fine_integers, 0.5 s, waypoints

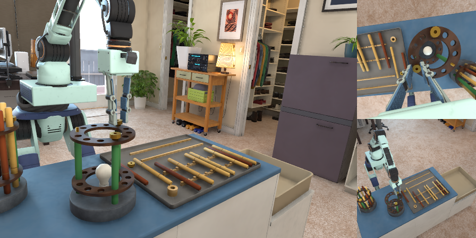R 602 -5 942, 1 1 -100, 13 -99 -1, 26. Base. Camera 1232 -363 1131, -71 66 -25, 67 74 7
60218,-500,94248,-31263,-2089,-108,2587,0,0,0

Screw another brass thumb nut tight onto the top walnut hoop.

60215,-439,94225,-31268,-1956,-152,3607,-14,-8,0
